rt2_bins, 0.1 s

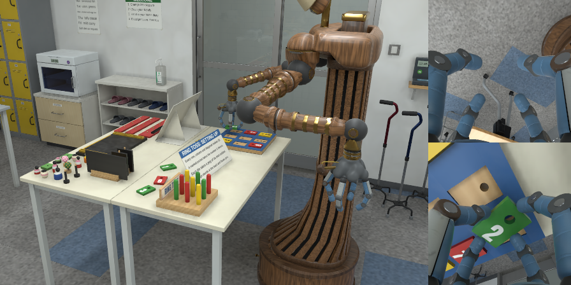R 637 -310 839, 0 0 -100, 25 -97 0, 51, tips 0 -32 179, 48 0 178, 0 39 178, -49 0 179. L -225 737 996, 0 0 -100, 97 -23 0, 80, tips 0 49 179, 49 0 179, 0 -50 179, -50 0 179. Base. Camera -314 2165 1755, 37 -85 -37, -92 -40 1

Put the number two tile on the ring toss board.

0 124 118 127 129 127 115 208 128 128 128 128 128 128 128 128 128 128 128 128 128 128 128 128 128 128 151 128 128 128 128 128 128 128 128 128 128 128 128 128 128 128
